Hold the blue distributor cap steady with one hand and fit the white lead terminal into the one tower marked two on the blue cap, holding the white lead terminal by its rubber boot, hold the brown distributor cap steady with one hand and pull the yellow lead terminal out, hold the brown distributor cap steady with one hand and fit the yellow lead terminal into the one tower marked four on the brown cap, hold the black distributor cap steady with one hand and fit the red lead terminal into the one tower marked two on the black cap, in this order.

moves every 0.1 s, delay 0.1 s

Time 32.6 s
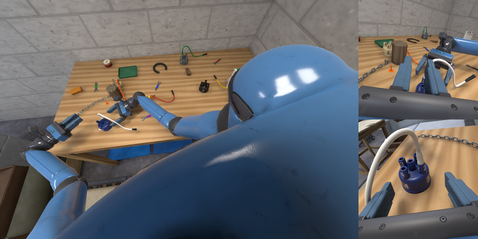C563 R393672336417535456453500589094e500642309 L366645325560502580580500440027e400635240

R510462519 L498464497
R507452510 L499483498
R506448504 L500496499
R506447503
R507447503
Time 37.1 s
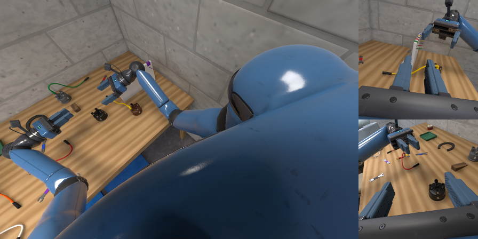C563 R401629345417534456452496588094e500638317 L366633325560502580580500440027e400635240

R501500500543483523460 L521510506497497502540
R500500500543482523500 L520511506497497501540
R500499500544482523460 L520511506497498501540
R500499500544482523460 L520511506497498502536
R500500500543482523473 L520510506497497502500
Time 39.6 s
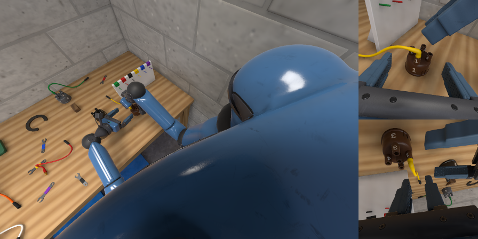C563 R425652348447580528446494416028e510649296 L420663341537534587592500461094e442654224

hold
hold
R499500500500500500500
hold
hold
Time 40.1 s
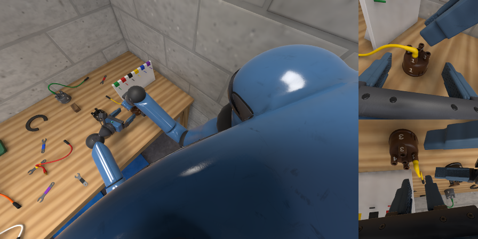C563 R426653348449580532446500416028e512650293 L422664341536534587592500462094e443654223

hold
L500499500
hold
L500499500
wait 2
R496513503500501500500 L504512509
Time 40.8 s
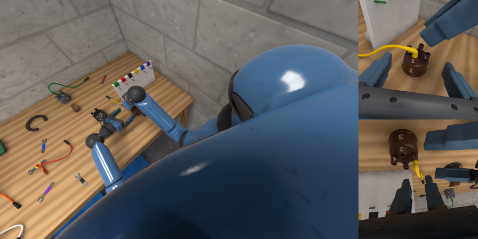C563 R426653348449580532446500416028e512650293 L422664342536534587592500462094e443654224

R492526507 L507523517
R493525506500501500500 L508524520
R495517504 L508519519
R497512502 L508513517
R497510501 L507509516
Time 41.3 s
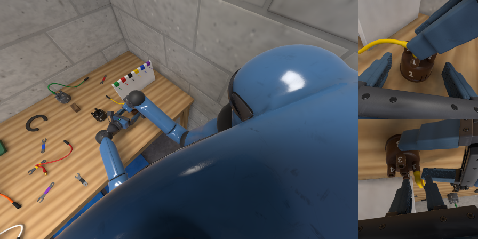C564 R423663351450580533445500416028e513651292 L426674350536534587592500462094e442654228

R498506501 L506508516
L506507515
L504504509
hold
hold
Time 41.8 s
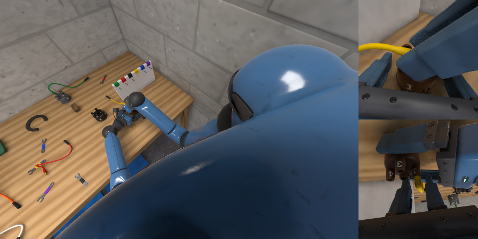C563 R422665351450580533445500416028e513651292 L428677357536534587592500462094e441652234

hold
hold
R500500500500500500473 L500500500499500500461
hold
hold
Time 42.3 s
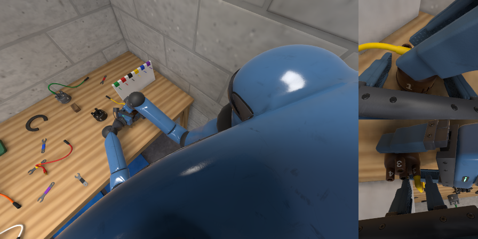C563 R422665351450580533445500416028e513651292 L428677357536535587592500462094e441652234

hold
hold
hold
L500501500
L500504500
L500508500
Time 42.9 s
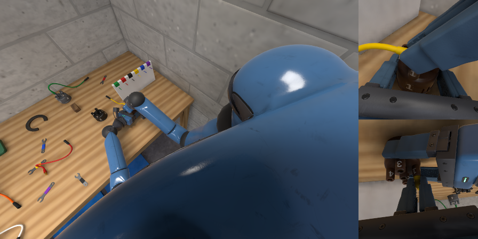C563 R422665351450580533445500416011e513651292 L428677357536535587592500462070e440652234

R500496500 L500512500
R500492500 L500515500
R500489500 L500516500
R500485500
R500479500
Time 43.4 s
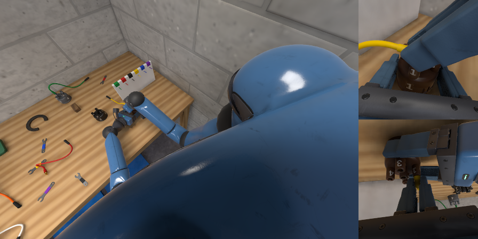C563 R422665352450580533445500417011e512651293 L428677358536532588592500462070e440652235

R501473501500499501500
R505482508501494501500
R510495516500488500500
R513501521499485499500 L501513500
R514502521499484499500 L501511500
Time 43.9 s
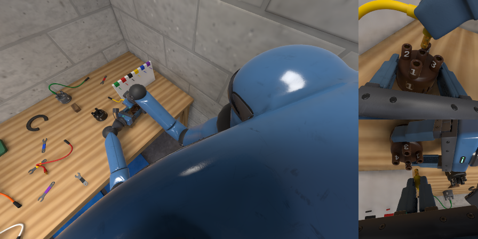C563 R425656355447580529453500412011e511650297 L428678359537531588592499462070e440652236

R510506515500488500500 L501508500
R506510509500494500500 L501506500
R502508504500498500500
hold
hold
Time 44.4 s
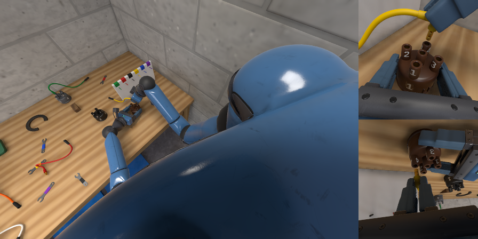C563 R430659361443580518470500405011e513649300 L428677358536533587592500462070e440652234

R500502501499500498500
R500505501498500496500
R500507501
R500508501
R500508501500500499500
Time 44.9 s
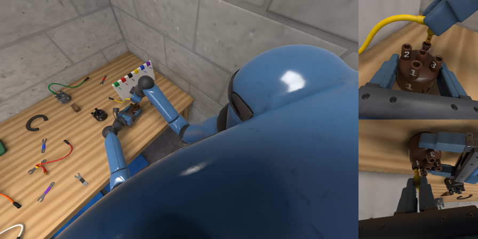C563 R430660361445582517470500405011e513649301 L428677358536533587592499462070e440652234

R500507501
R500506501
hold
hold
hold
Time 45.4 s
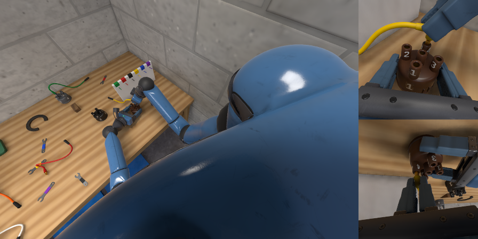C563 R430663361446582517470500405011e513649301 L428678358536533587592500462070e440652235

hold
R500507501
R500512501
R500515501
R500518501
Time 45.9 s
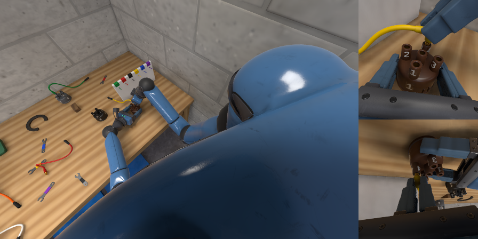C563 R430664361445582517470500405011e513649301 L428678358536533587593500462070e440652235

R500518500
R500513500
R500507500
R500501501
R500498500
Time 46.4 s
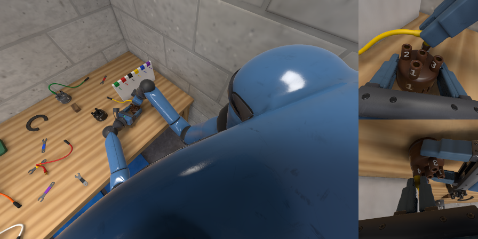C563 R430665361445582518470500405011e514650300 L428678358536533587593500462070e440652235

R500496500
R500495500
L500505500499500501500
R500497500 L500503499
R500499500 L500501499
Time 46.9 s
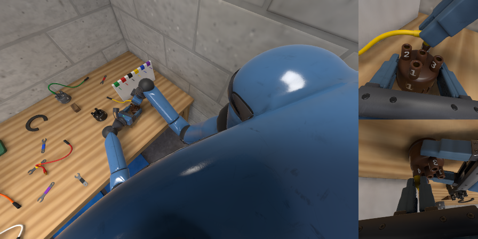C563 R430665361447583517470500405011e513649300 L428677358537533587592500461070e440652234

hold
hold
R501500500500500500516 L500501500499500500524
hold
hold
L500500500
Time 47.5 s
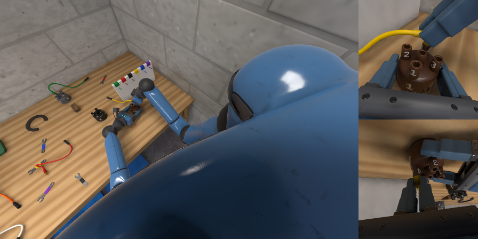C563 R430665361446583516470499405011e514649300 L428677358536534587592500462070e440652234

R500500500
hold
R500498499 L499498497
R503485498 L494493486
R507471498 L489487473
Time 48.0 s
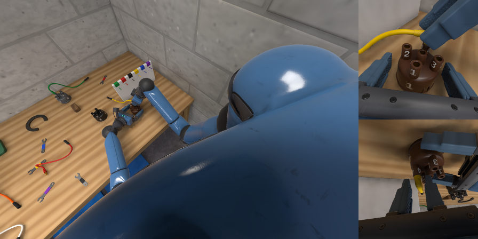C563 R430665361446583516470499405027e513649300 L428678357536535587592499462094e441652234

R510464497 L487482468
R510463496 L488479468
R508461497500500500500 L489471473
R506461499 L491465479
R504475500 L495476489
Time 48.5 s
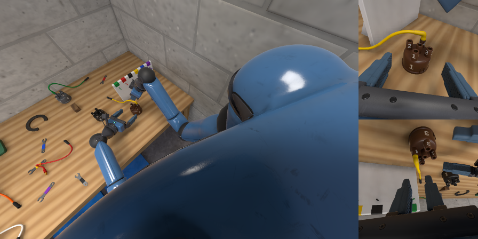C563 R435646359446583517470500405027e510647305 L422667342536535587592500462094e443654224

L499492496
hold
hold
R499500499489517504540 L480502486496495503460
R499500499478534507540 L459505472491490506460
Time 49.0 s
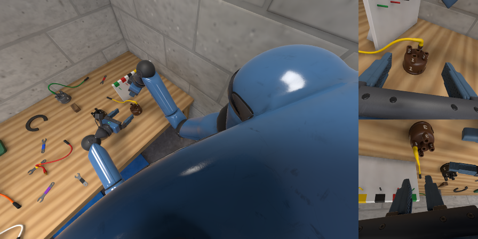C563 R436640359446583517470500405027e508645307 L421660338536535587592499462094e444655222

R500499499474540508540 L452506466488488506460
R500499500473540508540 L452506466487488505500
R500500500473541508540 L452507466487487504500
R500501500473541508540 L453506467487486503460
R500500500474540509538 L454506467487486503460
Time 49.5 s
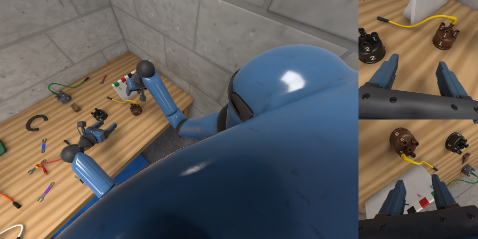C563 R435639359446583516424460449050e508645307 L399663323516553583598502479071e443655220

R501500500474540509500 L455505467486486502468
R501500500473541508500 L456505467486485501500
R500499500473541508500 L457505467487485500500
R500499500474540508500 L458505468487486499500
R500500500474540508500 L459505468487486499500
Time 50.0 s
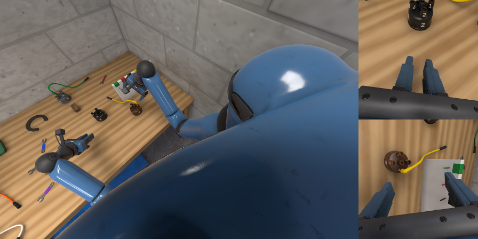C563 R435640359446582517431445547094e508645307 L372667303492573568600504508021e438654221

R500500500473541508500 L460504469487485498500
R500500500473540508500 L462504469487485497500
R500500500474540509500 L463504469487485496500
R497501499476538509500 L464504470487486496500
R480509493484523511500 L466503471488486495500
